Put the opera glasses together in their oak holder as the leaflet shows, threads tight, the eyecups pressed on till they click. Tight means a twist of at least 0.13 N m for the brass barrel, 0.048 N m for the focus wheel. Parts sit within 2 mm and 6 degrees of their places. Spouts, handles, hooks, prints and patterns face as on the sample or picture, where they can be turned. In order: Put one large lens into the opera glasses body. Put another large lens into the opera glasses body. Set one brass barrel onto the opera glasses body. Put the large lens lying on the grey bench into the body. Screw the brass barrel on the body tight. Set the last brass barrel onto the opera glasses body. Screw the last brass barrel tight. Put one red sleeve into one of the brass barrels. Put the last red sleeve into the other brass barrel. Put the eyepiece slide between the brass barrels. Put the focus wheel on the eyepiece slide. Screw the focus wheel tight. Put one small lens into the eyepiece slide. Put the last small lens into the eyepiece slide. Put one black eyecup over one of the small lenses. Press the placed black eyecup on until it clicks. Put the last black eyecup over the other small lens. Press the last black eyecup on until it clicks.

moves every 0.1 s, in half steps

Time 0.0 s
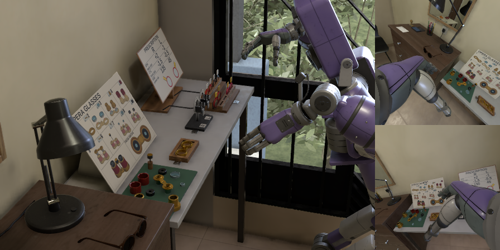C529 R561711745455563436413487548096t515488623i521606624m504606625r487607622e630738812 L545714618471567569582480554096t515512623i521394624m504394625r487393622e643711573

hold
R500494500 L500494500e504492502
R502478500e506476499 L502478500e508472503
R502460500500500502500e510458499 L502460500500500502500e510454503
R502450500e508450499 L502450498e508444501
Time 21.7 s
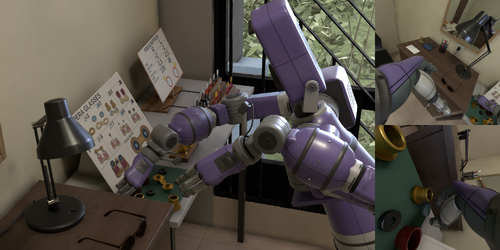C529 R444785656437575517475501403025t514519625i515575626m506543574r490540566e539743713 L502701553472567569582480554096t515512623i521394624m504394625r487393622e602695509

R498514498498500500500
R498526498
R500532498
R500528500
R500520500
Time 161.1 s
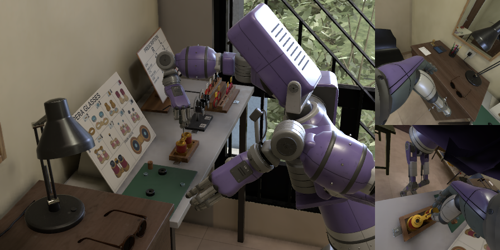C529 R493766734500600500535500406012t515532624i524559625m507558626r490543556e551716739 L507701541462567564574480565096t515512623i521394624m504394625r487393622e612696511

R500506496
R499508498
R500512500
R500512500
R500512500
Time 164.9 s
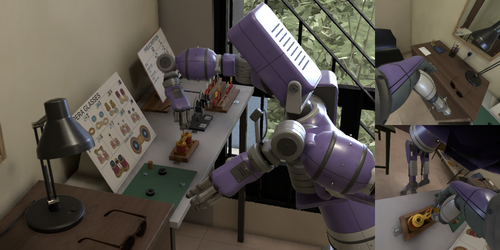C529 R493768734499600500535500406012t515532624i524559625m506558625r490543556e551717739 L508701541462567564574480564096t515512623i521394624m504394625r487393622e612696511

Rm500497499
hold
Rm500496499
R500500500
hold
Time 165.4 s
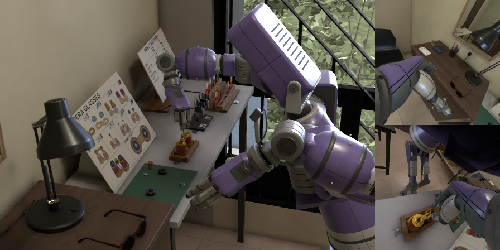C529 R493768734500600500535500406012t515533624i524560625m506559626r490543556e551717739 L507701541462567564574480565096t515512623i521394624m504394625r487393622e612696511

Rt501506498
R498500501m500495498
R498502501501500497500
R498506501m500496498
R500510500
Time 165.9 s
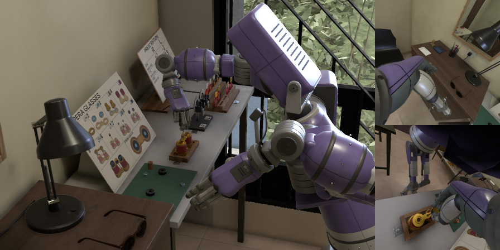C529 R493769735501600500535500406012t515532624i524559625m506558626r490543556e550718739 L507701541462567564574480565096t515512623i521394624m504394625r487393622e612696511

R501512502
R503512501
R503512501
R502512499
R500512500
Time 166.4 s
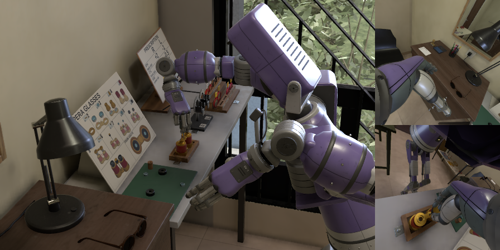C529 R493772735501600500535500406012t515532624i524559625m506558625r490543556e550719739 L507701541462567564574480565096t515512623i521394624m504394625r487393622e612696511

R500512500
R500510500
R502510499
R501512502
R501512502
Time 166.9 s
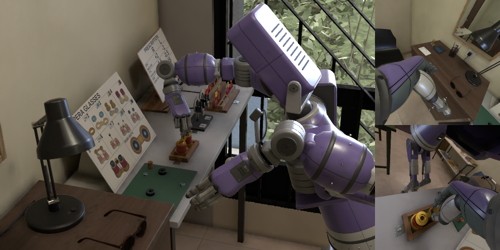C529 R494775735501600500535500406012t515532624i524559625m506558625r490543556e550720739 L507701541462567564574480565096t515512623i521394624m504394625r487393622e612696511

R500512500
R500512500
R500512500
R500512500
R500512500
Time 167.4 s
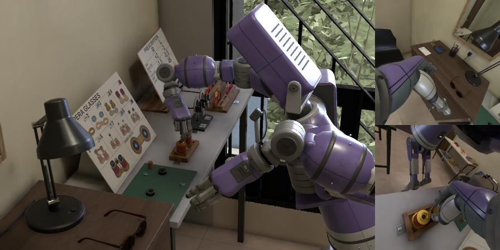C529 R494778735501600500535500406012t515532624i524559625m506558625r490543556e550721739 L507701541462567564574480565096t515512623i521394624m504394625r487393622e612696511

R500508500
R500500500
Rt500508498
hold
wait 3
R500500500500506500500t500507499
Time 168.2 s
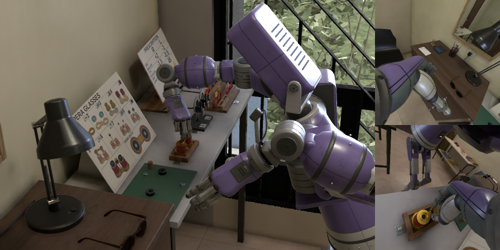C529 R494778735501600501535500406012t515532624i524559625m506558625r490543556e550721739 L507701541462567564574480565096t515512623i521394624m504394625r487393622e612696511

R500502500500530500500
R500502500501562502500
R501502502501588502500t501508498
R501502502500604500500t501510497i499496499m500495498
R501502502498610501500t501511497i499495499
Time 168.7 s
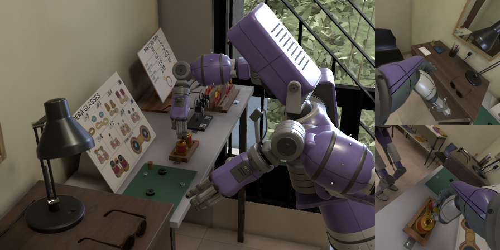C529 R493778735501600501470502405011t515533624i524559625m507558625r490543556e565721744 L507701541462567564574480564096t515512623i521394624m504394625r487393622e612696511

R501502502498614501500
R501504502501612502500m499494498
R501504502501612502500
R500504500501610502500
R502504499501608502500
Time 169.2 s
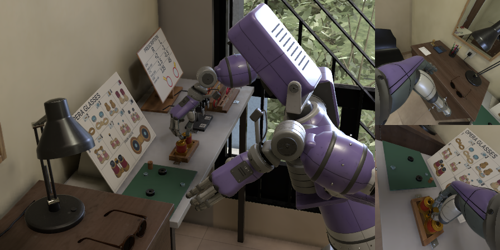C529 R494778735502600501404502471011t515533624i524559625m506558625r490543556e587718748 L508701541462567564574480564096t515512623i521394624m504394625r487393622e612696511

R502504499501610502500
R502504499499612503500
R500504500499614503500
R500504500501614502500
R498504501502612499500
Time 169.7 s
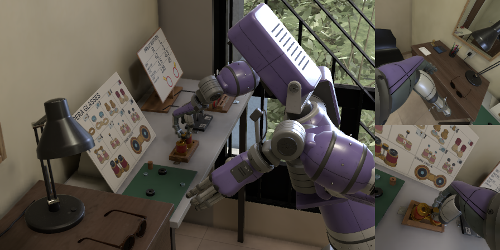C529 R494778735500600500422500563011t515533624i524559625m506558626r490543556e585719748 L508701541462567564574480565096t515512623i521394624m504394625r487393622e611696511

R498504501502612499500
R498502501502614499500
R500502500502614499500
R500504500502612499500
R499504498501610497500
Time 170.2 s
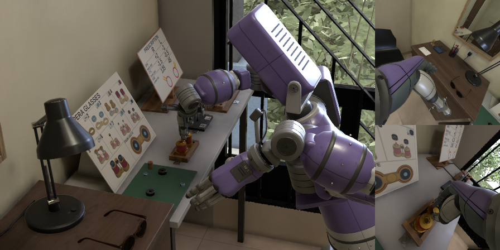C529 R494778735499600499508501600011t515532624i524559625m506558625r490543556e562726743 L507701541462567564574480565096t515512623i521394624m504394625r487393622e612696511

R501504497501612497500
R499502498501608497500
R500498500504598498500
R500500500502560499500
R501500502500524500500
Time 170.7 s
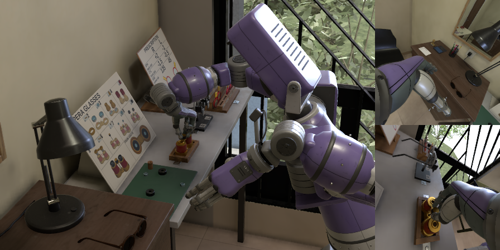C529 R494778735500600501573500569011t515533624i524559625m506558626r490543556e545718736 L507701541462567564574480565096t515512623i521394624m504394625r487393622e612696511

hold
Rt500508497m500496498r500501500
R500500500t500507498i499496498e497486499
Rt500505499i499497499m500497499e500498500
Rt500502500i500499500m500499500r500499500
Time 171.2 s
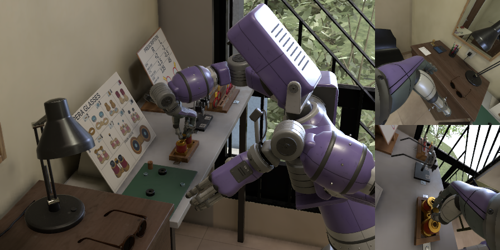C529 R494778735500600500574500568012t515532624i524559625m506558626r490543556e545717736 L507701541462567564574480565096t515512623i521394624m504394625r487393622e611696511

R500498500499498498500t501500500i500501500m500501500e497496499
R498496501t500499500i500501500m500501500e497480497
R498496501499490498500t500499500i500502500m500502500e500484500
R501496502500464500500t500498500i500503500m500503500
R501500502500434500500t500497500i500504500m500504500
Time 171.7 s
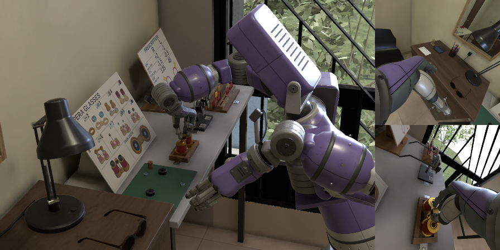C529 R494777735501600500561499579017t515529624i524562625m506561626r490542556e546715737 L507701541462567564574480564096t515512623i521394624m504394625r487393622e611696511

R500498500498408501500e552486527
R500500500498392501500t500499500i500502500m500504500r500499503
R500500500498384501500i500501500r500499505
R502502499500386500500r500498506
R502500499498384501500r500499506
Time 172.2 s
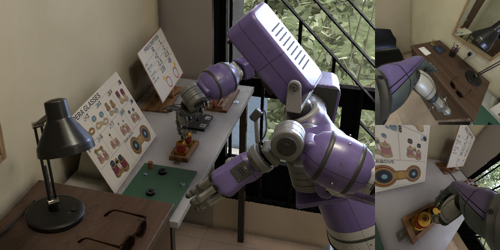C529 R494777735501600500470500595023t515528624i524565625m506566626r490541561e564714744 L507701541462567564574480564096t515512623i521394624m504394625r487393622e612695511

R502500499498386501500m500500499r500499505
R501500502498386501500
R501500502498386501500
R501500502496392502500r500500501
R501500502496404502500
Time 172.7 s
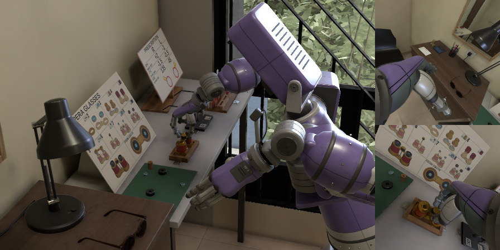C529 R494777735502600500404502529023t515528624i524565625m506566625r490540566e588717748 L508701541462567564574480564096t515512623i521394624m504394625r487393622e612695511

R499498503496412502500
R497498503498414501500
R497500503498418501500
R498500501498414501500
R500500500498410501500
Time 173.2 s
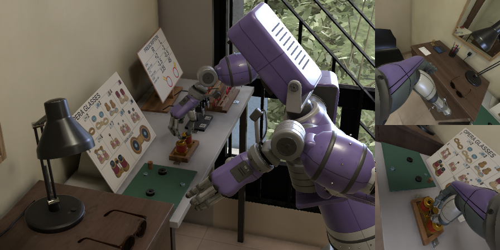C529 R494777735502600500410502456023t515528624i524565625m506566625r490540566e587717748 L507701541462567564574480564096t515512623i521394624m504394625r487393622e612695511

R500500500498404501500e437492498 Le501500502
R497500499498394501500
R497496499499386503500
R499500498498384501500e390498476
R499500498498384501500
